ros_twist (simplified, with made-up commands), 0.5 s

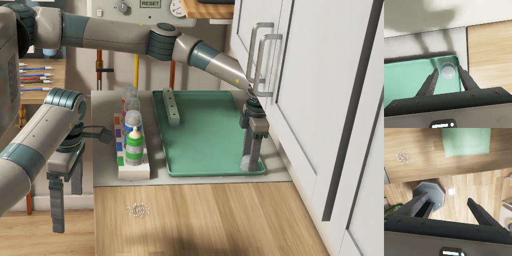R 375 -282 183, 0 0 -100, 0 -100 0, 128. L 784 246 31, 0 0 -100, 29 -96 0, 61. Base. Camera 715 -1343 1052, -6 86 -51, 99 12 8

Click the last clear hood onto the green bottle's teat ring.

right_twist: {linear: {x: 0.000, y: 0.000, z: 0.000}, angular: {x: 0.00, y: 0.00, z: 0.00}}
right_gripper: {position: 0.128}
left_twist: {linear: {x: 0.000, y: 0.000, z: 0.000}, angular: {x: 0.00, y: 0.00, z: 0.02}}
left_gripper: {position: 0.044}
cmd_vel: {linear: {x: 0.000, y: 0.000}, angular: {z: 0.000}}
